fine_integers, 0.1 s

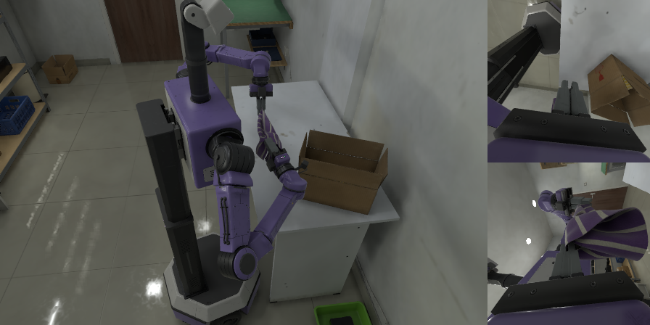R 274 -71 337, -1 97 24, 8 24 -97, 2. L 344 149 313, -13 -35 -93, 95 -32 -1, 6. Base. Camera -167 -905 1102, 28 68 -68, 92 -38 -1
27423,-7140,33676,-13261,-573,-615,243,34430,14877,31335,23449,16898,-4647,639,0,0,0

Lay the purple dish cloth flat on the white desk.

27421,-7146,33680,-13252,-578,-617,0,34427,14866,31355,23446,16900,-4647,0,-8,0,-1
